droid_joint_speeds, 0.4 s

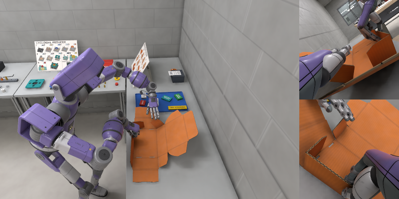R joints 88 0 -91 106 28 -92 80, 372 172 52, -4 -2 -100, 92 38 -4, 0, tips 16 34 123, 22 46 124, 6 46 123, -10 43 56. L joints 75 82 -77 78 160 -59 -108, 435 387 57, 17 -34 -93, -40 84 -38, 30, tips 56 -103 74, 27 -144 97, 5 -154 102, -17 -144 98. Torso joints 418. Base. Camera 756 -667 1093, -24 74 -62, 95 31 0

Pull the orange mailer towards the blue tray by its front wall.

[0.00, -0.01, 0.00, -0.01, 0.00, 0.00, 0.00, 1.00, 0.000, 0.000, 0.000, 0.000, 0.000, 0.000, 0.000, 0.000, 0.000, 0.000, 0.000, 0.000, 0.00, 0.00, 0.00, -0.01, 0.00, -0.01, 0.00, 0.68, 0.000, 0.000, 0.000, 0.000, 0.000, 0.000, 0.000, 0.000, 0.000, 0.000, 0.000, 0.000, 0.000, 0.000, 0.000, 0.000]
